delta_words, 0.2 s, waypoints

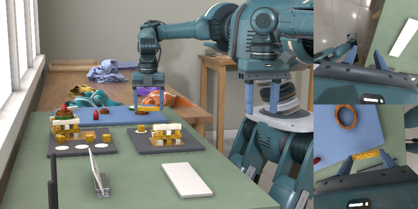R -29 319 1508, 1 100 -1, 100 -1 1, 77. L 252 224 1034, 0 100 0, -98 0 -21, 50. Base. Camera 382, 0 20 98, 100 0 0

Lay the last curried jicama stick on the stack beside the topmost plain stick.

R right 18 up 23 near 81 tipaway 0 close 2 L near 1 tipaway 0 B500500500
